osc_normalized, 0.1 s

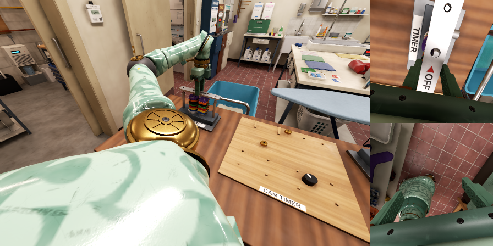R 444 -281 175, 0 0 -100, 0 -100 0, 110. L 243 714 172, 0 0 -100, 62 79 0, 35. Base. Head 83 38. Camera 96 86 477, 9 78 -62, 99 -12 0

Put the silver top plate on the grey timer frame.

[0.000, 0.000, 0.000, 0.000, 0.000, 0.000, -1.00, -0.001, 0.001, -0.015, 0.000, 0.000, 0.000, 1.00, 0.000, 0.000, 0.000, 0.000, 0.000]
